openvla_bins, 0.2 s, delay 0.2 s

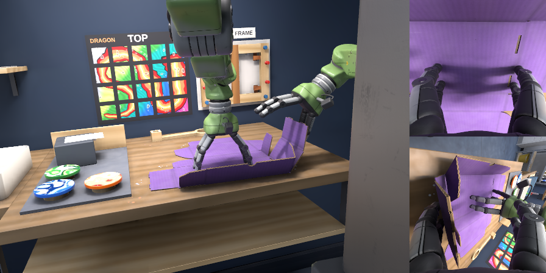R 200 -20 848, -70 71 11, -69 -62 -38, 126, tips 19 -75 147, 18 74 146, -18 74 146, -18 -76 146. L 51 77 875, 6 96 27, -98 11 -16, 126, tips 18 75 146, 18 -74 147, -18 -74 147, -18 74 147. Base. Camera 320, -6 -96 -26

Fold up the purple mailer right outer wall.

141 132 132 128 128 128 255 128 128 128 128 128 128 128 128 128 128 129 128 128 128 128 128 128 128 237 128 128 128 128 128 128 128 128 128 128 128 128 128 128 128
